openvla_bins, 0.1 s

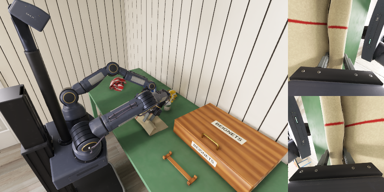R 21 179 1118, -54 83 14, 65 31 69, 45. L -69 101 1239, -54 83 14, -65 -31 -69, 45. Base. Camera 794, -1 -84 -55

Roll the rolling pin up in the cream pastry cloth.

127 128 127 127 127 129 96 127 128 127 127 128 129 94 128 128 128
